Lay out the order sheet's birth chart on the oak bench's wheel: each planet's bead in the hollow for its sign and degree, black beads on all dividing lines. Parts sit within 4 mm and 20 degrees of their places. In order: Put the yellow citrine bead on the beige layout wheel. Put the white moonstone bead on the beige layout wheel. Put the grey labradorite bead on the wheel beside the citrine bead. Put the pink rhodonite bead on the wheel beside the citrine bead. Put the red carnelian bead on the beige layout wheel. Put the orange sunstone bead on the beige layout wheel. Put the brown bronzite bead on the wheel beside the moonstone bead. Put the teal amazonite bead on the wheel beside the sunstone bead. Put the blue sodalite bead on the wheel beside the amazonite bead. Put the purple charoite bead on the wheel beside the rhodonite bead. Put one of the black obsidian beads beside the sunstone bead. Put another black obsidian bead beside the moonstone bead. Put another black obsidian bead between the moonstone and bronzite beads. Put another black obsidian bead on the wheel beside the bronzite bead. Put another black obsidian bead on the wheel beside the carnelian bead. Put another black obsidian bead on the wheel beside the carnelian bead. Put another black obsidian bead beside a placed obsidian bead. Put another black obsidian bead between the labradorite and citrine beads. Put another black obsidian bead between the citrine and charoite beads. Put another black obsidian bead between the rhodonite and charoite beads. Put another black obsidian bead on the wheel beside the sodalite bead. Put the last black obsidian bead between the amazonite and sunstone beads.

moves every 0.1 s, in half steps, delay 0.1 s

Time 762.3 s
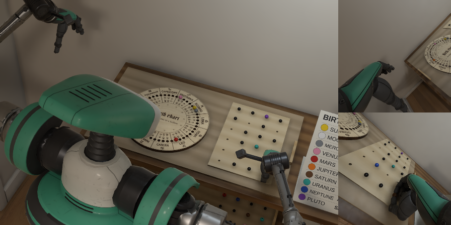C546 R594852519500600500530500595003t518533607i518559608m506543574r490540566l479539559e585788412 L435782597499600500446500416096t515512623i521394624m504394625r487393622l472396602e362778537

R500492500t500503499i500497499m500500497r500500497
R500482500m500500497r500500497l500500498
R496470501i500497499m500500497
R486464505m500500497r500501498l500501498
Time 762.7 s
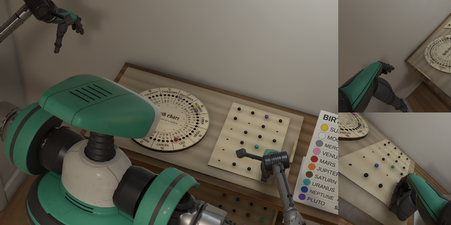C546 R594850519500600500530500595002t518534606i518558608m506543570r490540562l479539556e585787412 L435782597499600500446500416096t515512623i521394624m504394625r487393622l472396602e362778537

R471466511t500503499r500501498
R452474519
R432484528500498500500e510500528
R413492536
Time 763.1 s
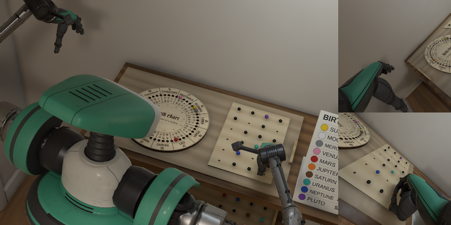C546 R589844521500600500530500595002t517534606i518558608m506543567r490541560l479540554e585787413 L435782597499600500446500416096t515512623i521394624m504394625r487393622l472396602e362778537

R399498541500496500500
R395502542
R393500543500496500500
R395500542e509518582
